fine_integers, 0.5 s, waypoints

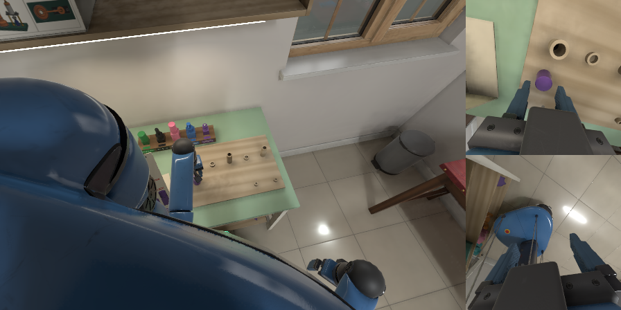R 230 -236 131, 0 0 -100, -8 -100 0, 94. L 324 370 83, 0 0 -100, 76 -65 0, 48. Base. Head 30 59. Camera 88 34 891, 44 26 -86, 50 -87 0
22971,-23551,13137,31355,-1330,-23,9400,32402,37040,8258,-28520,-13158,74,4758,0,0,0,5251,10363

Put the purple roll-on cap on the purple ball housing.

22970,-23530,13143,31354,-1330,-25,9400,32395,36942,3658,-28523,-13153,91,4758,-1,-2,1,5244,10363
